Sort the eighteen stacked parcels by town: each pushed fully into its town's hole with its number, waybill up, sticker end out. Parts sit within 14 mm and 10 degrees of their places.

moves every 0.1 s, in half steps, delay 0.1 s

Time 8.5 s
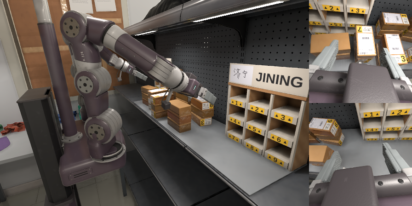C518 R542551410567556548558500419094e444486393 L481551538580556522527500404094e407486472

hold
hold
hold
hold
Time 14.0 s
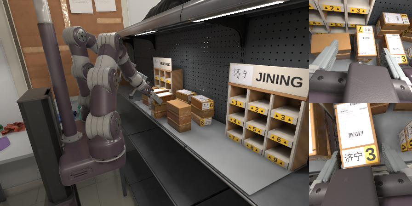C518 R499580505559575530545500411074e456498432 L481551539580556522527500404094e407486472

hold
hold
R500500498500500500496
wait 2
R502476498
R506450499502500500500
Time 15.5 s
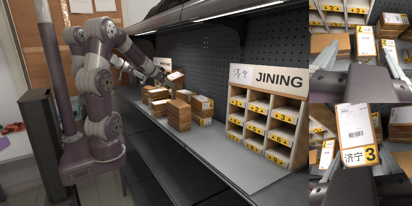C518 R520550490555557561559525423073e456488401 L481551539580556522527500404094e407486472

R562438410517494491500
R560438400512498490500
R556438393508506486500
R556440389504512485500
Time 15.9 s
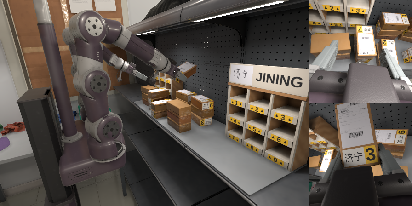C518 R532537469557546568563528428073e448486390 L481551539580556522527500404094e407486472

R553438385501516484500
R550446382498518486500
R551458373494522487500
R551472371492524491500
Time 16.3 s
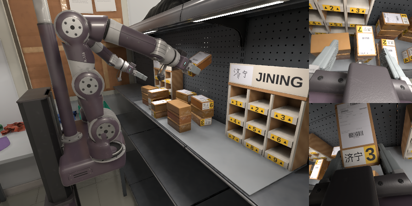C518 R543526443569540560557520420073e439486389 L481551538580556522527500404094e407486472

R548488370489524498500
R548504366488524502500
R548522368487522508500
R545540372486518515500
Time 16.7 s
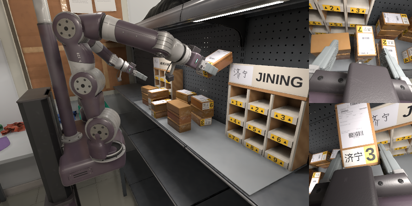C518 R553527415576546545544514411073e442486393 L481551538580556522527500404094e407486472

R546552378487514519500
R549560382487510519500
R549564386485506519500
R550568388483502519500
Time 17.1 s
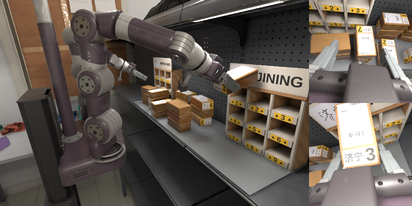C518 R563540389571561535536511407073e458486390 L481551538580556522527500404094e407486472

R544568391481498518500
R539562400478496516500
R539546432480492512500
R537526469487492504500
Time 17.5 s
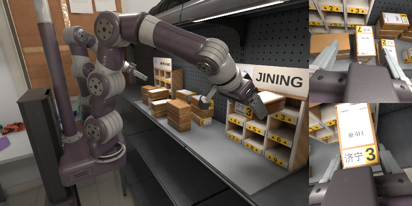C518 R571553369561574528539503408073e476490380 L482551538580556522527500404094e407486472

R526510496492496501500
hold
R501496504500500498500
hold
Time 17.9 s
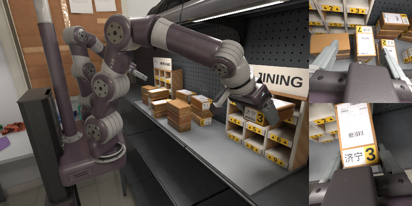C518 R575555368560576527541500409073e479492379 L482551538580556522527500404094e407486472

hold
hold
hold
R499496504
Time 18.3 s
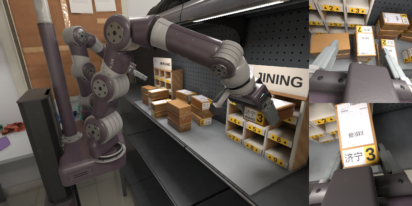C518 R575555368560575527541500409073e479492379 L482551538580556522527500404094e407486472

R497496505
hold
hold
hold
R509496505500500498500
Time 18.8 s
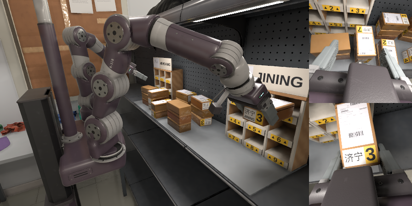C518 R575555369560575527541500409073e479492379 L481551538580556522527500404094e407486472

R518494509
R526496512498500498500
R531498515
R538496518
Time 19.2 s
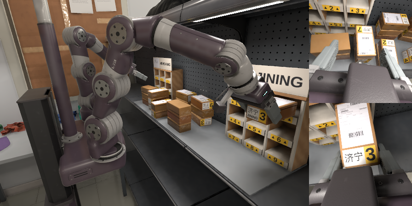C518 R579554370560575526541499409073e483493380 L481551538580556522527500404094e407486472

R545496523
R551496524
R551498524
R547500522
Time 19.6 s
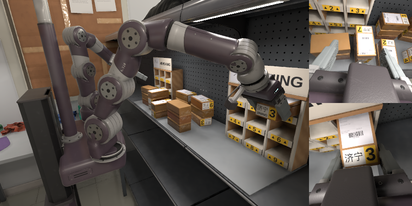C518 R590554375560576526541499409073e491498380 L482551538580556522527500404094e407486472

R538500518
R525500514
R514498508
R505498503
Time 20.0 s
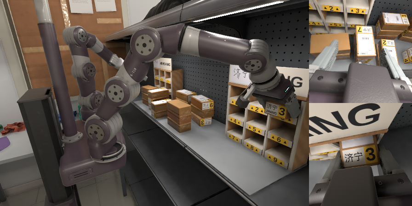C518 R598555379560575526541499409073e496501380 L482551538580556522527500404094e407486472

R500496502
hold
hold
hold
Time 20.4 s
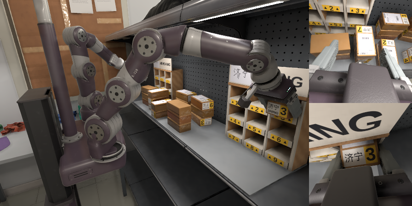C518 R598555379561575526541499409073e497501380 L482551538580556522527500404094e407486472

hold
R496496501
R494496499
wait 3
R498496500500500500518
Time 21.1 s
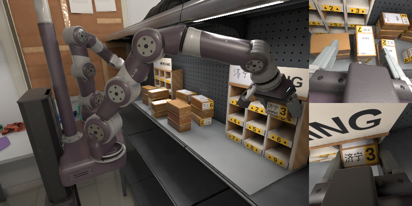C518 R598555379561575526541499409073e497501380 L482551538580556522527500404094e407486472

hold
hold
hold
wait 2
R476498492
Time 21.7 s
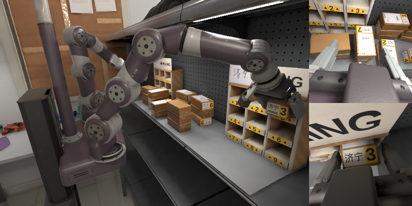C518 R598555379560575526541499409091e497501380 L482551538580556522527500404094e407486472

R456498481
R443496473500502500500
R440498472
R441506462500508500500
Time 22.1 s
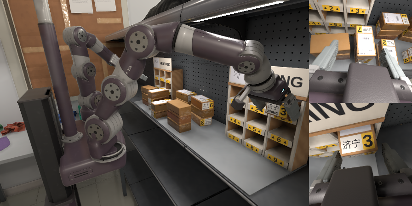C518 R589555374561575526540499408091e488496380 L482551538580556522527500404094e407486472

R437518450501514504500
R425538442504518511500
R416556437507520517500
R430552449507518517500
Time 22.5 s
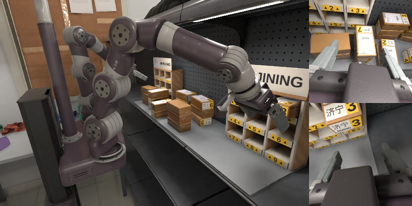C518 R575561363560577521530502405091e480493378 L481551538580556522527500404094e407486472

R449538464504514513500
R473520482502506510500
R491506495501502504500
hold
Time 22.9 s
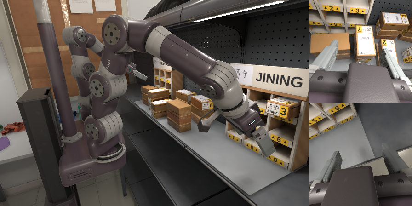C518 R566568356555581519522507403091e479493376 L481551538580556522527500404094e407486472

hold
hold
hold
B500503502
R498498502 B502512507
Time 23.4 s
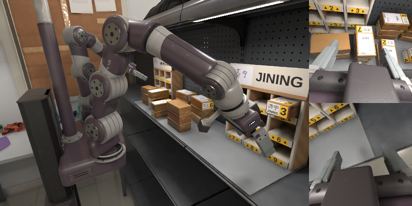C518 R566568356555581519522507403091e479493377 L481551538580556522527500404094e407486472

B504524513
B506537520
B507547526
B508556531
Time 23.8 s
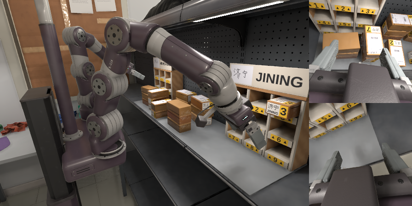C518 R566569375554581521526508404091e477492395 L473551552578556526532500405094e400486486

B509560533
B509563535
B509561535
B508559533
